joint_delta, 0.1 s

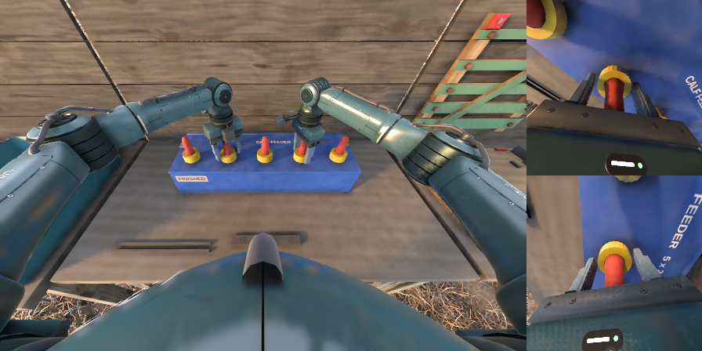R joints 76 20 -73 64 73 -95 110, 579 -136 152, 0 0 -100, 94 35 0, 65. L joints 83 19 -86 63 82 -89 -102, 579 124 153, 1 2 -100, 56 -83 -1, 65. Torso joints 429. Base. Head 0 48. Camera 108 0 555, 67 0 -74, 0 -100 0

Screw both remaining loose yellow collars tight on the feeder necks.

R518504490506517495505500 L510502504505505489503500 E500499
